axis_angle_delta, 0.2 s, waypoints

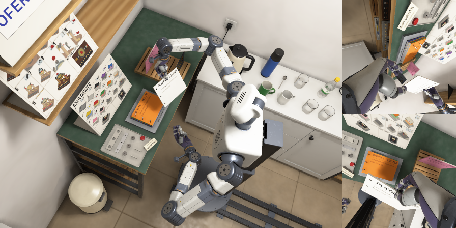R 460 -324 279, -56 41 -72, 64 -34 -69, 0, tips 15 40 124, 24 53 126, 6 53 125, -10 42 56, -22 41 51. L 333 -77 163, 42 -83 37, -29 26 92, 38, tips 15 -20 124, 24 -73 126, 6 -73 125, -10 -40 66, -21 -39 60. Camera 397 645 1703, -1 -46 -89, -98 -17 10

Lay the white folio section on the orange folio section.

right position: -1.9 10.8 -4.0; rotation: 0.43 0.84 -0.35 20.0; gripper: 0.0; thumb: 0.7 4.1 -2.5; index: -0.6 -2.3 -1.2; middle: -0.2 -2.0 -1.3; ring: 0.0 -0.1 0.1; little: 0.0 0.0 0.0
left position: 0.3 -0.4 0.0; rotation: 0.12 -0.34 -0.93 0.1; gripper: 3.9; index: 0.0 -0.1 0.0; middle: 0.0 -0.1 0.0; ring: 0.0 -0.1 -0.1; little: 0.0 -0.1 -0.1
